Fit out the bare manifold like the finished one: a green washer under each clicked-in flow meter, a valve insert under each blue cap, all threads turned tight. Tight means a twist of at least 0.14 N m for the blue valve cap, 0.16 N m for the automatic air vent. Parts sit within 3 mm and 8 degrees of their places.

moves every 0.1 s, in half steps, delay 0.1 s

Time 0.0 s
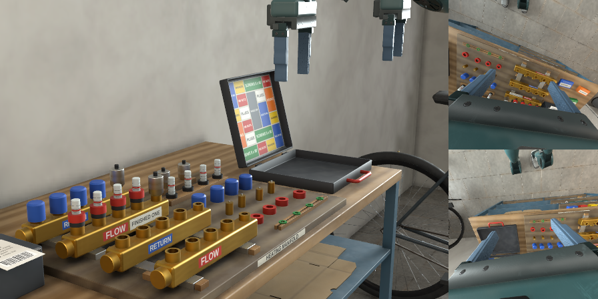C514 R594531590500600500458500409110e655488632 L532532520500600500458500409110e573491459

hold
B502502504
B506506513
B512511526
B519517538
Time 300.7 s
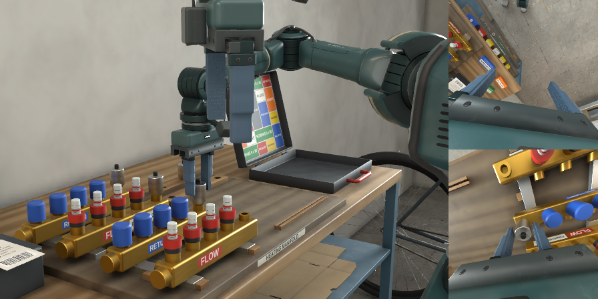C514 R489594548500600500467500406039e539526602 L503532408500600500521500402110e572491384

R500500500500390500500
R500500500500392500500
R500500500500396500500
R500500500500416500500e499496498
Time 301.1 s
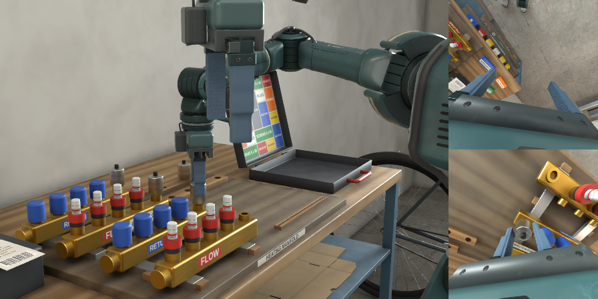C514 R489594548500600500536500407039e539527602 L503532408500600500521500402110e572491384

R500500500502442499485
R500498500500466500500
R500500500500490500500
R500500500500526500500
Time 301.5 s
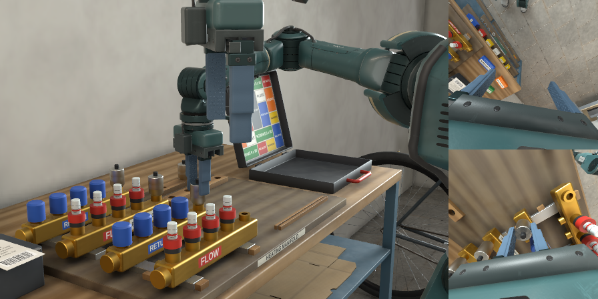C514 R489594548500600500558500419031e539526602 L503532408500600500521500402110e572491384

R500500500500560500500
R500500500500588500500
R500500500500602500500
R500500500500608500500e499496498
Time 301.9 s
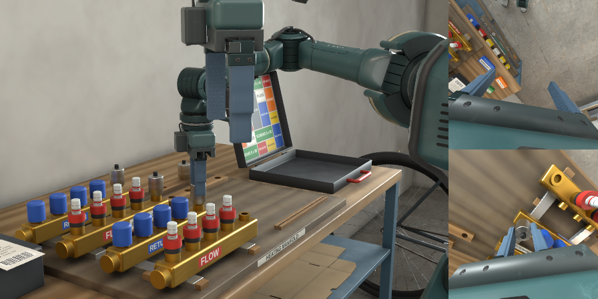C514 R489594548500600500495500400031e539527602 L503532408500600500521500402110e572491384

R500500500500610500500
R500500500500610500500
R500500500500610500500e499494498
R500500500500610500500
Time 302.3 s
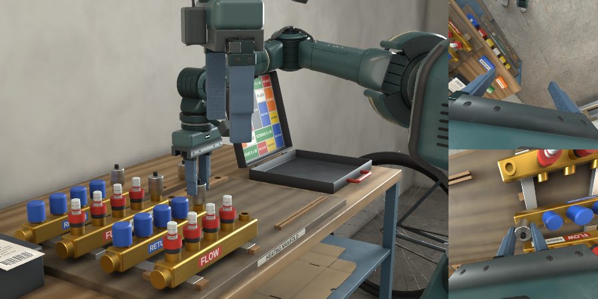C514 R489594548500600500423500437031e539526602 L503532408500600500521500402110e572491384

R500500500500608500500
R500500500500608500500
R500500500501610502500e503492501
R500500500501610502500
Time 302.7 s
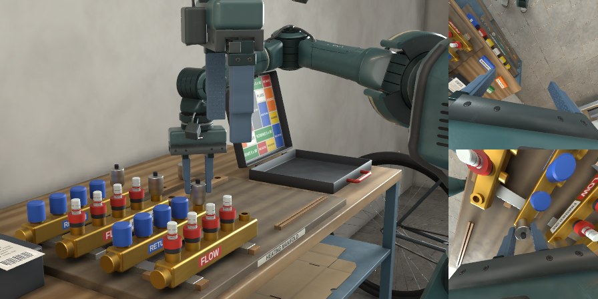C514 R489594548500600500401500513031e539525602 L503532408500600500521500402110e572491384

R500500500501610502500
R500500500501610502500
R500500500501608502500e499494498
R500500500501610502500
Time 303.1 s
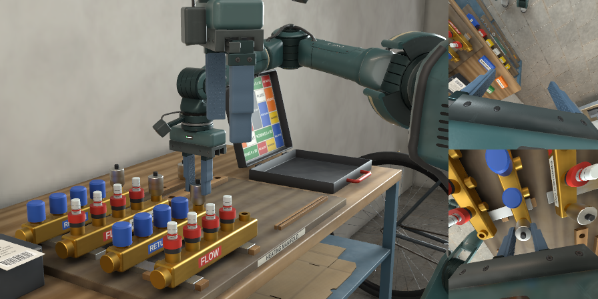C514 R489594548500600500435501576031e539525602 L503532408500600500521500402110e572491384

R500500500501610502500
R500500500501610502500
R500500500501610502500e498494497
R500500500501610502500
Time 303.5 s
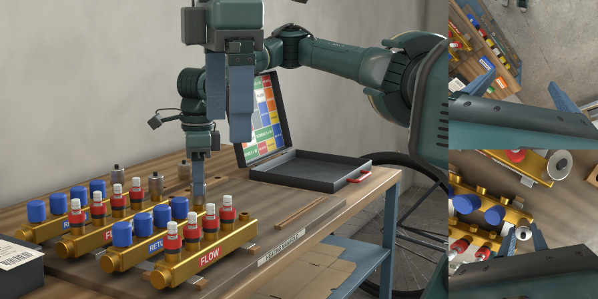C514 R489594548500600499512501599031e539524602 L503532408500600500521500402110e572491384

R500500500500610500500
R500500500500610500500e498496497
R500500500500610500500
R500500500500610500500
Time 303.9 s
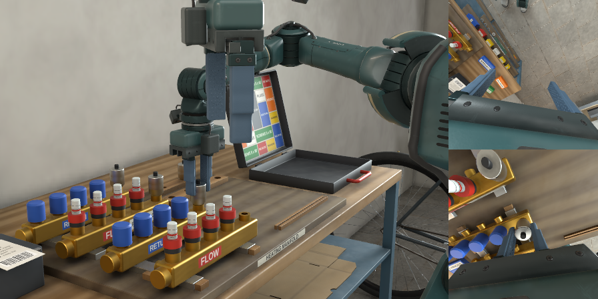C514 R489594548500600500581500558031e539523601 L503532408500600500521500402110e572491384

R500500500500610500500e499496498
R500500500500608500500
R500500500500606500500
R500500500500584500500e498494497
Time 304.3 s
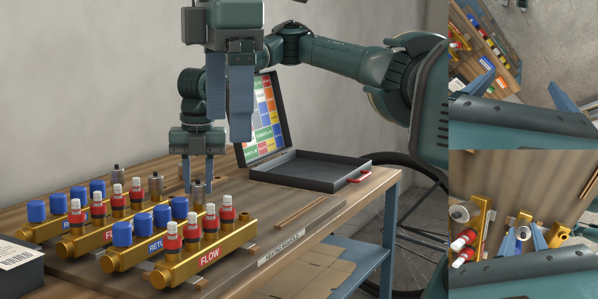C514 R489595548500600500596500473031e539523601 L503532408500600500521500402110e572491384

R500500500500558500500
R500500500500532500500
hold
hold
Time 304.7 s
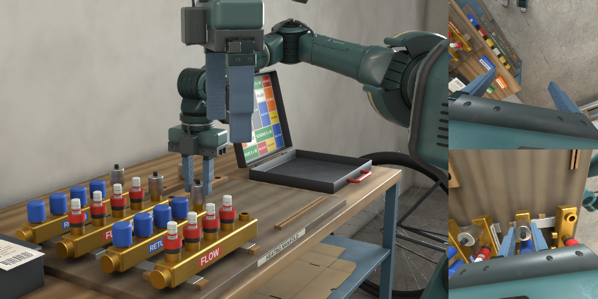C514 R489595548500600500589500454031e539522601 L503532408500600500521500402110e572491384

R500500500500496500510
R500500500500490500508
R500500500500470500500
R500500500500446500500
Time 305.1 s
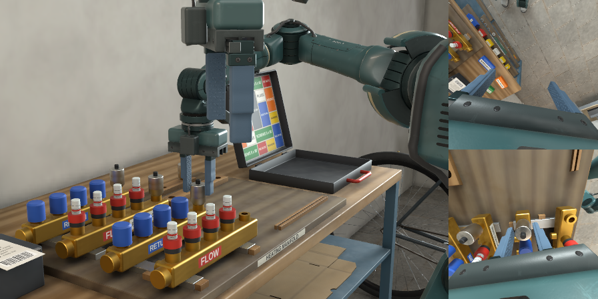C514 R489595548500600500593500464039e539522601 L503532408500600500521500402110e572491384

R500500500500422500500
R501500502500406500500e500500500
R501500502500402500500
R500500500500400500500
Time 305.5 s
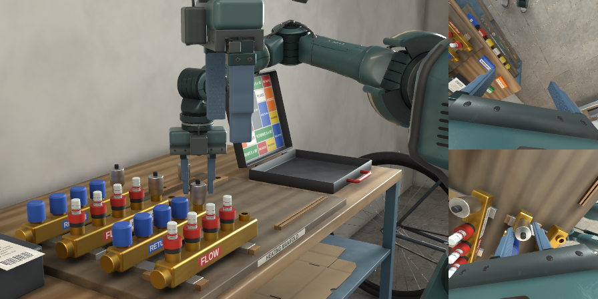C514 R489594548500600500596500529039e539523601 L503532408500600500521500402110e572491384

R500500500502400499500
R500500500500400500500
R499500498500400500500e499498498
R500500500500400500500
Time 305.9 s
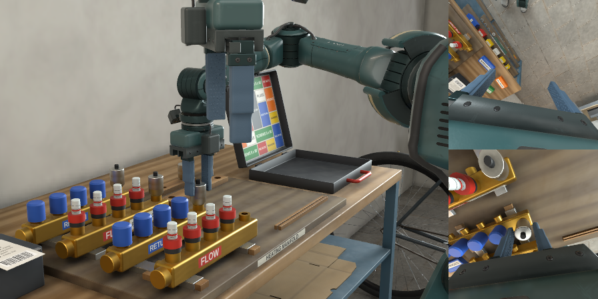C514 R489595548500600500550500587039e539524601 L503532408500600500521500402110e572491384

R500500500500400500500
R500500500500398500500
R500500500500400500500e499498498
R500500500500400500500
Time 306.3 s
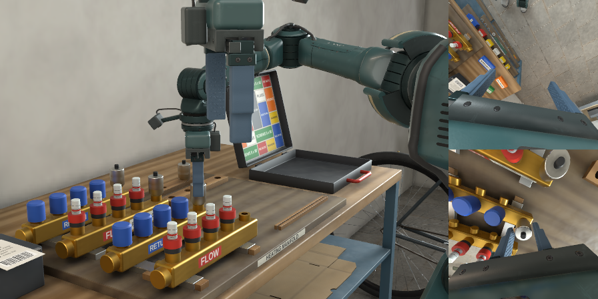C514 R489595548500600500477500597039e539524601 L503532408500600500521500402110e572491384

R500500500500400500500
R500500500500404500500
R500500500500422500500
R500500500500446500485
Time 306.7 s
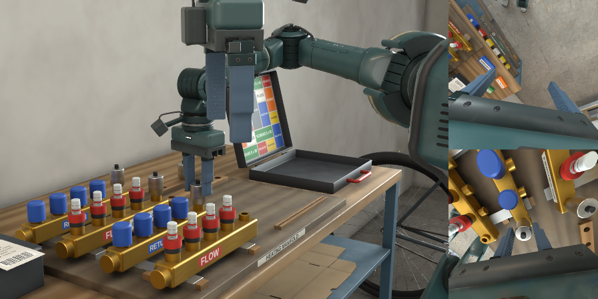C514 R489594548500600500420500560039e539525602 L503532408500600500521500402110e572491384

R500500500500470500500
R500500500500492500500
R500500500500524500500e498494497
R500500500500552500500
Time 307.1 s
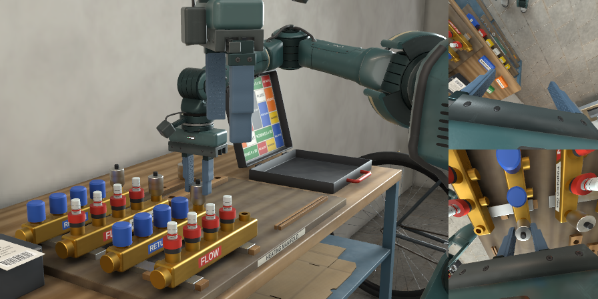C514 R489594548500600500420500560031e539525602 L503532408500600500521500402110e572491384

R500500500500574500500
R500500500500588500500
R500500500500594500500e499496498
R500500500500596500500
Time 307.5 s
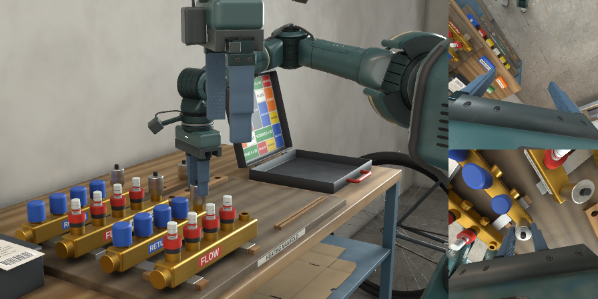C514 R489595548500600500465500594031e539525601 L503532408500600500521500402110e572491384

R500500500500596500500
R500500500500596500500e499496498
R500500500500594500500
R500500500500594500500
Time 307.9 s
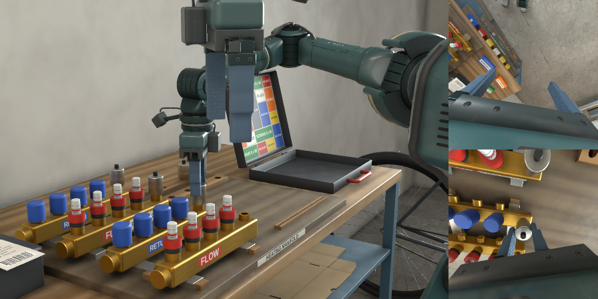C514 R489595548500600500544500590031e539524601 L503532408500600500521500402110e572491384

R500500500500596500500e503492501
R500500500501596502500
R500500500501594502500
R500500500500592500500
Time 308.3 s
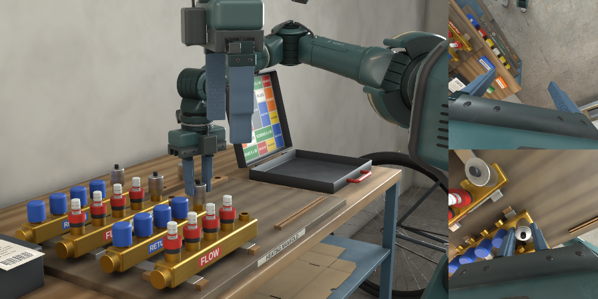C514 R489595548500600500592500539031e539523601 L503532408500600500521500402110e572491384

R500500500500574500500
R500500500500552500500
R500500500500530500500
hold
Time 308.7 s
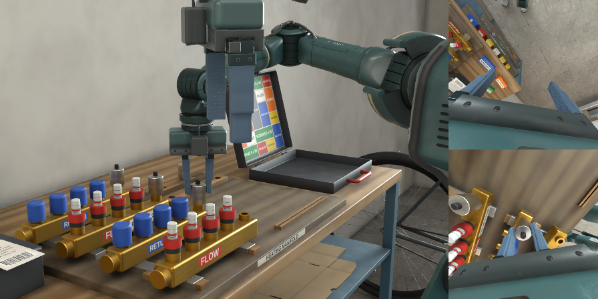C514 R489595548500600500600500509031e539523601 L503532408500600500521500402110e572491384

hold
R500500500500502500510
R500500500500502500508
hold
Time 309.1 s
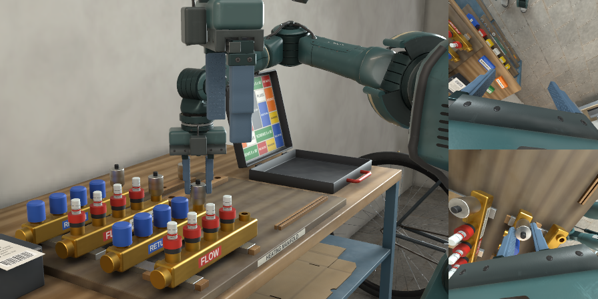C514 R489595548500600500600500508039e539523601 L503532408500600500521500402110e572491384

hold
hold
hold
R499492510500494500500
R496486524500482500509
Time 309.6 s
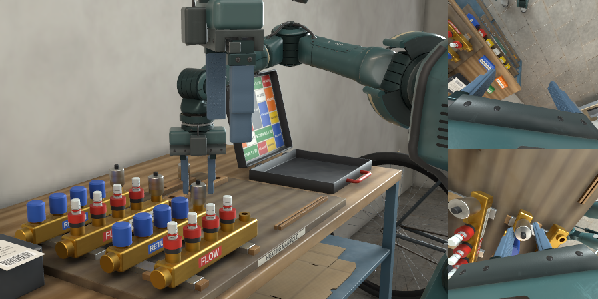C514 R488593549500600500599500511039e539523602 L503532408500600500521500402110e572491384

R492488549500458500500e525500522
R489492574500438500500e534506529
R488496592500426500500e541512533
R487500599500420500500
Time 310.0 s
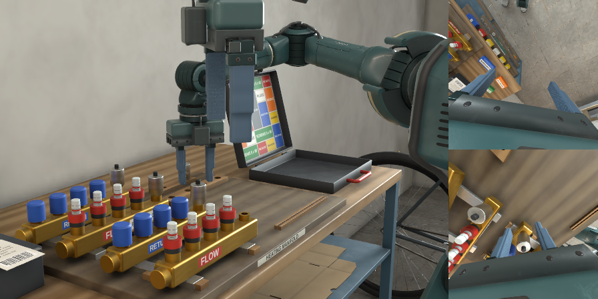C514 R486592563500600500587500549048e546525607 L503532408500600500521500402110e572491384

R486500600500418500500
R484500601500416500500
R484500601500416500500
R487502602501416502500
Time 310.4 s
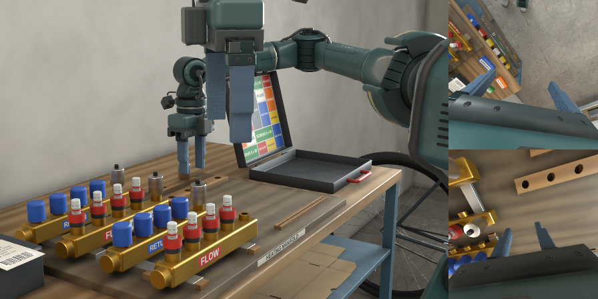C514 R483592585500600499542501591048e553529612 L503532408500600500521500402110e572491384

R487504602501416502500
R484504601501416502500
R483504599500416500500
R485504598502416499500e490492492
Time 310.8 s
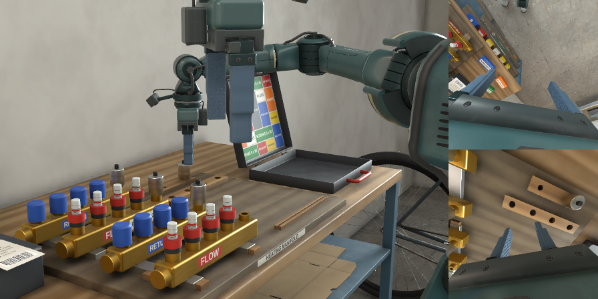C514 R480593608500600499481501598048e554531613 L503532408500600500521500402110e572491384

R485504598501416502500
R485504595501418502500
R488508584501426502500
R489508567501436502500
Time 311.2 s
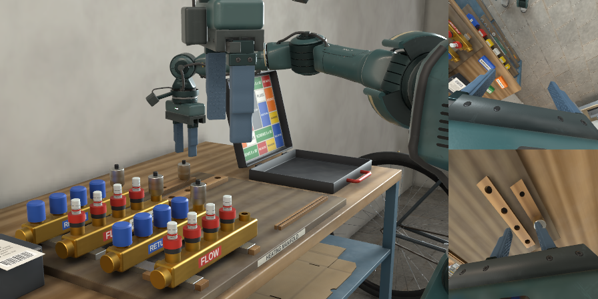C514 R476594630500600499425500566048e549530610 L503532408500600500521500402110e572491384

R494508544501458502500
R495508522500480500500
R498506508502494499500
R498504501
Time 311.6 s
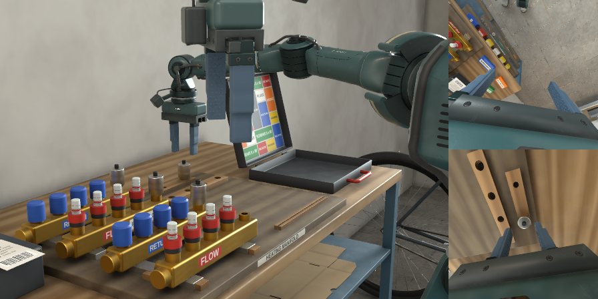C514 R476596635500600500416500555048e545531607 L503532408500600500521500402110e572491384

hold
R500502500
hold
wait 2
R500510500
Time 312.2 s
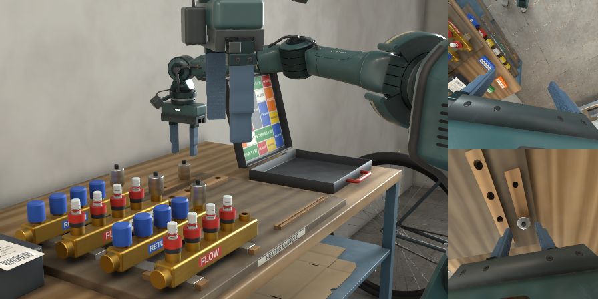C514 R475596635500600500416500555048e545532607 L503532408500600500521500402110e572491384

R498524501500500500492
R498544501
R498556501
R499540498
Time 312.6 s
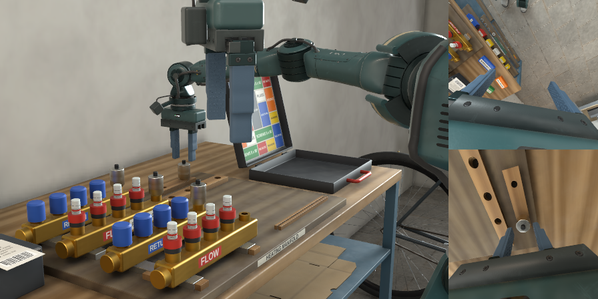C514 R475603635500600500416500555040e543535606 L503532408500600500521500402110e572491384

R500514500
R500502500
hold
hold
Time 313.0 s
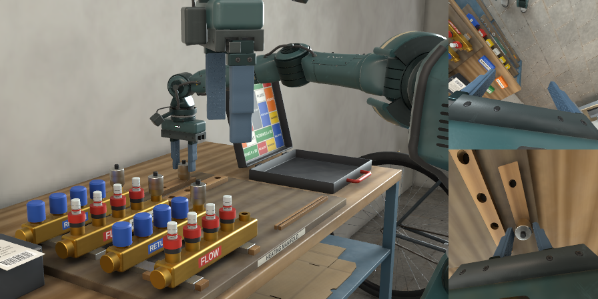C514 R475607635500600500416500555040e543536606 L503532408500600500521500402110e572491384

R500500500500500500484
hold
hold
hold
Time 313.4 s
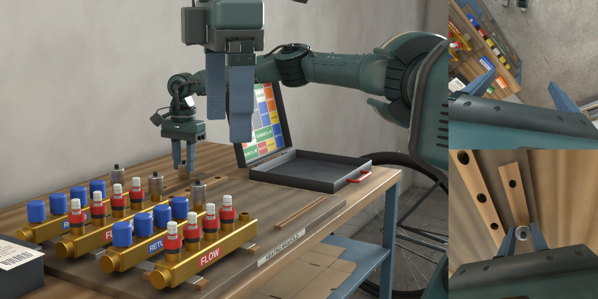C514 R475607635500600500416500555031e543536606 L503532408500600500521500402110e572491384

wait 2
R500478500
R502458496500496500500
R508456479500482500500
R516468460500466500500
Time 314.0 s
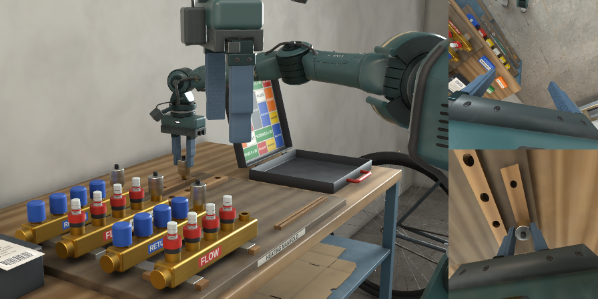C514 R476601634500600500415500552031e546533608 L503532408500600500521500402110e572491384

R523474437500444500500
R529476417500424500500
R535478407500416500500
R535482404499414498500
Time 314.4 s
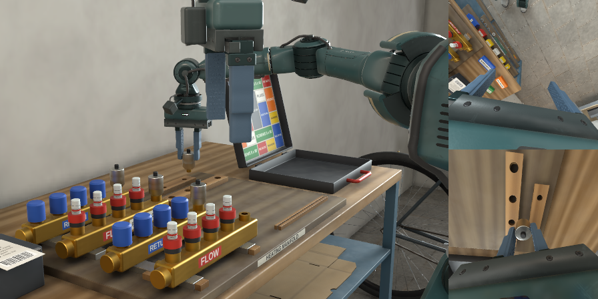C514 R481596619499600501400499508031e557532614 L503532408500600500521500402110e572491384

R534484402499414498500
R534486402499414498500
R535488404499414498500
R536488401499414498500e503492498
